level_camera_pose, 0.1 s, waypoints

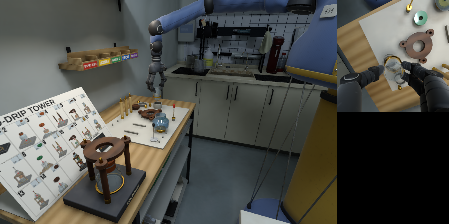R -71 342 1150, 0 100 0, -72 0 -69, 40, tips 0 -32 176, 15 31 178, -15 30 178. Base. Camera 492, 0 40 91, 100 -1 0
R482585537500600500428500431040t500500500i500500500m500500500 B500500500

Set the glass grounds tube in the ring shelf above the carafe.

R480580515500600501428501431026t500515496i500488497m500487496
